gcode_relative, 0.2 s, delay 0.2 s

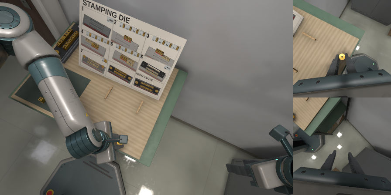R 511 -475 205, 0 1 -100, 61 -79 0, 50. L 405 -94 29, 19 -23 -96, -77 -64 0, 24. Base. Camera 381 -155 717, 35 7 -94, 46 -88 10

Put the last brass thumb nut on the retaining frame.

T2 G91 G1 X-1.2 Y8.7 Z17.3 A0.0 B0.0 C0.0 S0.1
